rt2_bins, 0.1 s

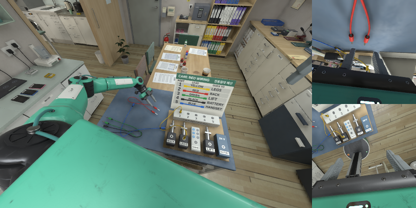R 437 -245 588, 0 0 -100, 0 -100 0, 110. L 606 275 65, -15 -69 -71, 98 -20 -1, 44. Base. Head 24 52. Camera 124 32 745, 56 25 -79, 41 -91 0

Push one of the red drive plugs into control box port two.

0 128 128 128 128 128 128 0 128 128 125 128 128 129 153 128 128 128 128 128
